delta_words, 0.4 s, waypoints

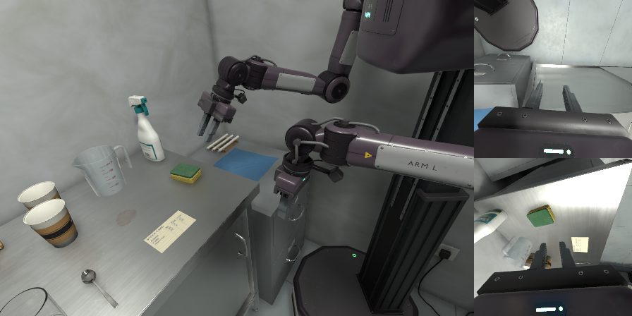R -131 321 645, -51 85 -15, 67 28 -69, 26. L 89 451 437, -17 98 -6, -58 -15 -80, 40. Base. Camera 1401, -5 54 84, 100 9 0

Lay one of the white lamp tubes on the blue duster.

R left 31 down 17 away 122 tipaway 12 tipright 3 L right 0 B500500500
